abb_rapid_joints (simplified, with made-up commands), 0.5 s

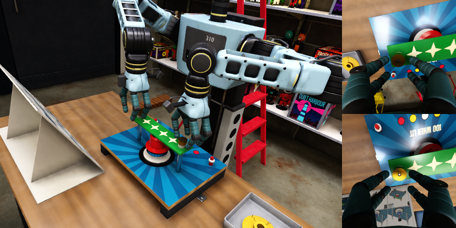R joints 119 0 -118 79 -55 71 165, 463 47 166, 0 0 -100, 17 99 0, 37, tips 18 -26 131, 19 27 131, -19 26 131, -19 -26 131. L joints 102 64 -96 117 -83 92 -47, 424 244 165, 0 0 -100, -18 -98 0, 37, tips 18 27 131, 19 -27 131, -19 -26 131, -19 26 131. Torso joints 717. Base. Camera 850 576 534, -63 -60 -49, -73 68 10
T_ROB_R: MoveAbsJ [119.1,0.3,-118.2,79.2,-54.5,71.5,165.5], v10, fine, tool0;
T_ROB_R: g_MoveTo 36.7;
T_ROB_R: Set_thumb [18.2,-26.3,131.5];
T_ROB_R: Set_index [18.6,26.6,131.0];
T_ROB_R: Set_middle [-18.6,26.2,130.9];
T_ROB_R: Set_ring [-18.6,-26.0,131.0];
T_ROB_L: MoveAbsJ [102.1,63.6,-95.9,116.8,-83.2,91.7,-47.4], v10, fine, tool0;
T_ROB_L: g_MoveTo 37.0;
T_ROB_L: Set_thumb [18.4,26.7,131.1];
T_ROB_L: Set_index [18.6,-26.5,130.6];
T_ROB_L: Set_middle [-18.6,-26.1,130.7];
T_ROB_L: Set_ring [-18.6,26.3,131.0];
Set_torso [716.9];
Set_base [0.0,0.0,0.0];

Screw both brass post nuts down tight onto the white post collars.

T_ROB_R: MoveAbsJ [120.6,5.8,-113.2,84.0,-56.8,76.0,142.4], v80, fine, tool0;
T_ROB_R: g_MoveTo 69.6;
T_ROB_R: Set_thumb [18.2,-43.2,131.4];
T_ROB_R: Set_index [18.6,43.0,131.0];
T_ROB_R: Set_middle [-18.6,43.4,130.9];
T_ROB_R: Set_ring [-18.6,-43.1,131.0];
T_ROB_L: MoveAbsJ [105.8,69.3,-92.7,117.2,-79.4,98.2,-48.8], v100, fine, tool0;
T_ROB_L: g_MoveTo 69.5;
T_ROB_L: Set_thumb [18.4,42.6,131.1];
T_ROB_L: Set_index [18.6,-42.8,130.6];
T_ROB_L: Set_middle [-18.6,-43.0,130.7];
T_ROB_L: Set_ring [-18.6,43.3,131.0];
Set_base [-0.1,0.1,0.0];
